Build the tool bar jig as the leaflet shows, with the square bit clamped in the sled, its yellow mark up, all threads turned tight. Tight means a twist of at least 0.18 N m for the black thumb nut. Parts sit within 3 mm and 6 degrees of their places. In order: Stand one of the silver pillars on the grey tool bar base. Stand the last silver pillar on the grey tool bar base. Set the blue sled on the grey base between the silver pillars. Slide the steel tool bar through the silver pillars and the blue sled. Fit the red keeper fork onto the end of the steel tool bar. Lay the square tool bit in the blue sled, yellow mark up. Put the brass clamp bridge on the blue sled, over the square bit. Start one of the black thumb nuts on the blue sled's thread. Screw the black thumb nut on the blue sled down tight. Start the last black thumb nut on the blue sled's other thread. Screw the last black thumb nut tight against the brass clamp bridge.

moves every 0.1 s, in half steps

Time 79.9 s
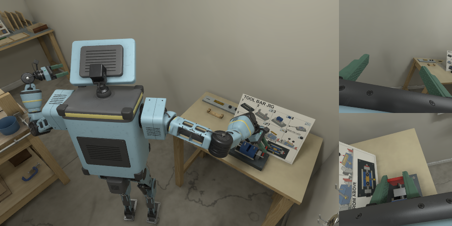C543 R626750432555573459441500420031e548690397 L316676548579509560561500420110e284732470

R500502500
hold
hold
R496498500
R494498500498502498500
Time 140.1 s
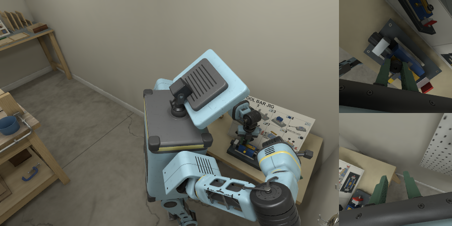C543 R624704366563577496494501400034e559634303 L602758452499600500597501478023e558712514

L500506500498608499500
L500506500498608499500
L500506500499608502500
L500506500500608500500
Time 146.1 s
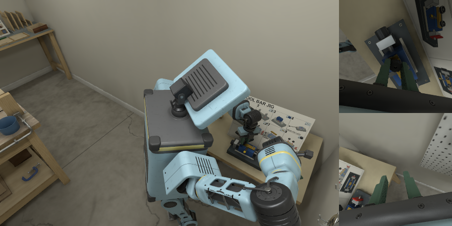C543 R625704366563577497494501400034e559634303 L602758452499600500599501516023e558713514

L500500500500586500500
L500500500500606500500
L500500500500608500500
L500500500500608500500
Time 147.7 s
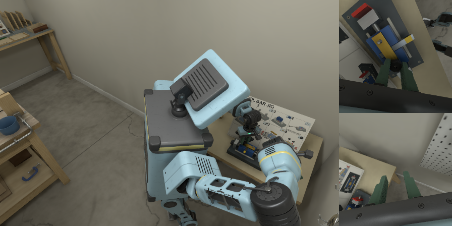C543 R625704366563577496494501400034e559634303 L602758452500600500400500497023e561701516

L498502501499608502500
L498502499499608502500
L498502499499608502500
L498502499499608502500
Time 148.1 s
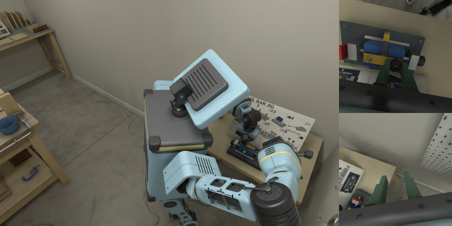C543 R625704366563577496494501400034e559634303 L602758452500600500429500571023e561698517

L498502499499608502500
L498502499499610502500
L498502499499610502500
L498502501499608502500
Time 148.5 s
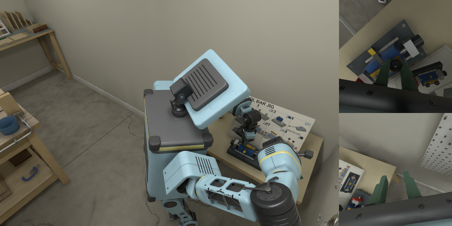C543 R625704366563577496494501400034e559634303 L602758452500600500505500600023e562697517

L498502501499608502500
L498502499499608502500
L498502499499600502500
L498502499499564502500
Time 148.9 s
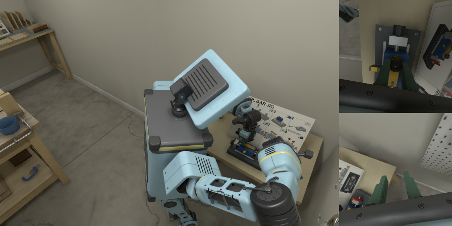C543 R625704366563577496494501400034e559634303 L602758452500600500572500570023e562695517

hold
hold
hold
L498502499499454502510e500498500
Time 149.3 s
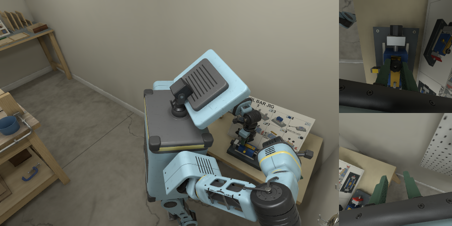C543 R625704366563577496494501400034e559634303 L602758452500600500572500570023e562695517

L498502499500408500500
L500502500500392500500
L502500501500392500500
L502498501500394500500
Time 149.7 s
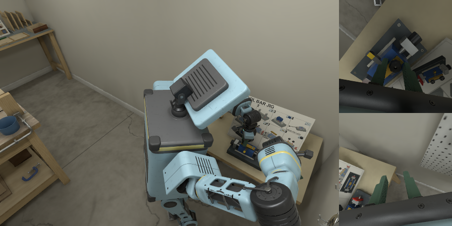C543 R625704366563577496494501400034e559634303 L602758452500600500500500600033e562696517

L500500500499394502500
L500500500499392502500
L500500500502392501500
L500500500502392501500
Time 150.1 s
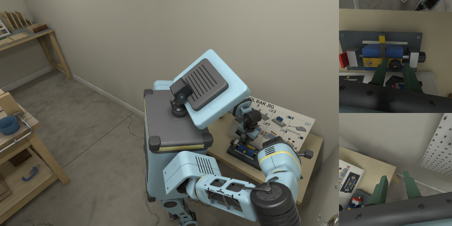C543 R625704366563577496494501400034e559634303 L602758452499600500427499568033e561698517

L500500500500394500500
L500500500501394498500
L500500500502392499500e500504500
L501500498500392500500
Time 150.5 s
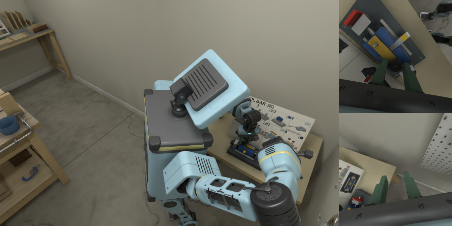C543 R625704366563577496494501400034e559634303 L602758452499600500400499493033e561700517

L500500500500394500500
L500500500500394500500
L500502500500392500500
L500500500500392500500
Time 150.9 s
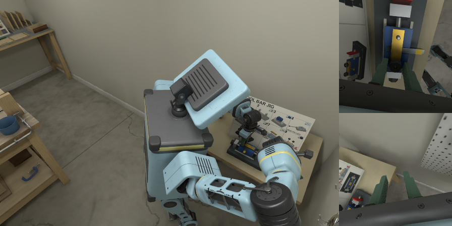C543 R625704366563577497494501400034e559634303 L602758452499600500437499422033e560703517

L500500500502394501500
L500500500502394501500
L500500500500392500500
L500500500500392500500e496508499
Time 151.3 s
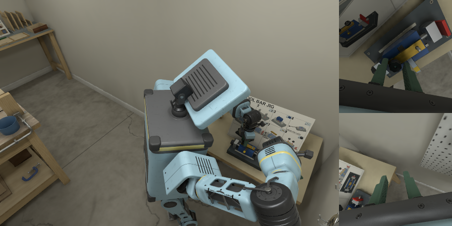C543 R625704366563577497494501400034e559634303 L602758452499600500513500401033e560706516

L500500500502394501500
L500500500502394501500
L500502500500392500500
L502500501500392500500
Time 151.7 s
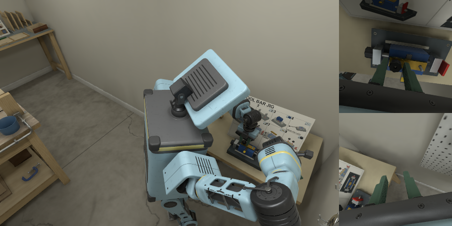C543 R625704366563577496494501400034e559634303 L602758452499600500581501442033e559708515

L500500500500394500500
L500500500500394500500
L501500498500400500480
L501500498502434501500
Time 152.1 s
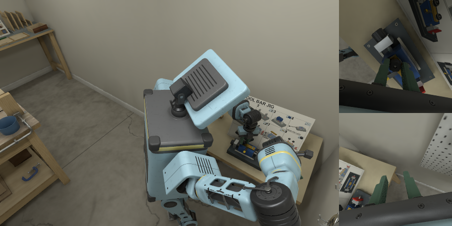C543 R625704366563577496494501400034e559634303 L602758452499600500599501513023e558712514

L500500500502480501500
L500500500500538500500
L500500500500586500500
L500500500500604500500
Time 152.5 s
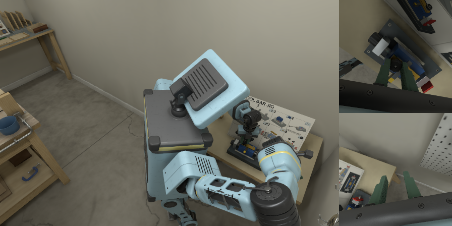C543 R625704366563577496494501400034e559634303 L602758452499600500597501476023e559711514

L499500502500608500500
L500500500500608500500
L500502500500608500500
L500502500500608500500
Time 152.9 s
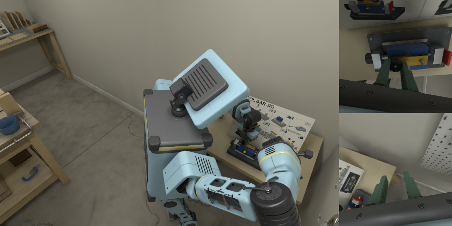C543 R625704366563577496494501400034e559634303 L602758452499600500548501412023e559708515

L500502500500608500500
L500502500499608502500
L500502500499608502500
L500502500500606500500
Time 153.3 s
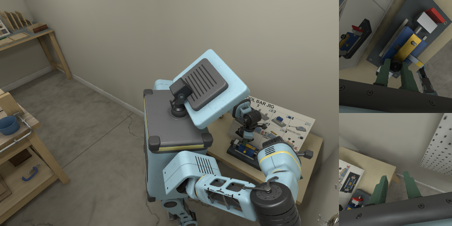C543 R625704366563577496494501400034e559634303 L602758452499600500469500405023e560705516

L500502500500606500500
L500502500498608501500
L500502500498608501500
L498502499500608500500
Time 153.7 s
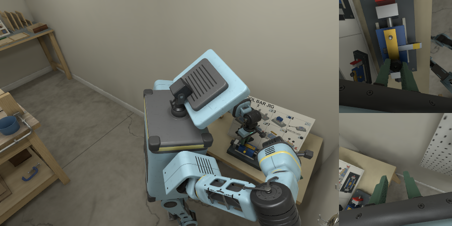C543 R625704366563577496494501400034e559634303 L602758452499600500409500458023e561702516

L498502499500608500500
L498502499498608501500
L498502499499608502500
L498502499499608502500
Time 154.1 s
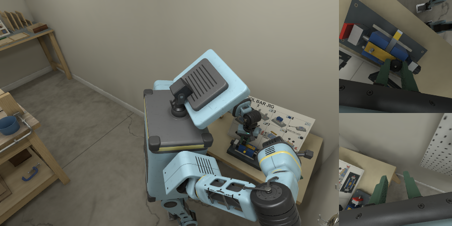C543 R625704366563577496494501400034e559634303 L602758452500600500407500538023e561700517

L498502499499608502500
L498502499499608502500
L498502499499608502500
L498502501499608502500
